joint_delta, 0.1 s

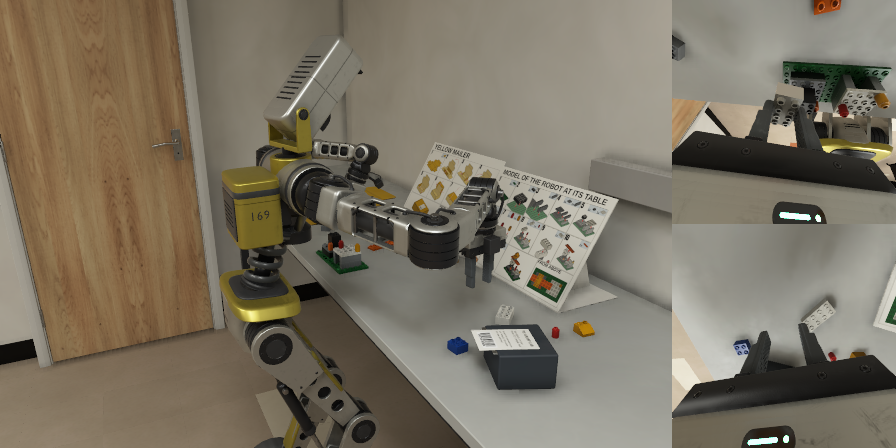R joints 76 76 -74 118 88 -94 -57, 370 -330 112, 0 0 -100, 99 15 0, 40. L joints 85 65 -87 125 106 -106 52, 274 260 117, -39 8 -92, -19 -98 -1, 30. Torso joints 365. Base. Camera -345 -1291 644, 34 89 -32, 93 -37 -4

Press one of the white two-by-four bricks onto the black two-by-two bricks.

L494506508563538544641490 B500500500
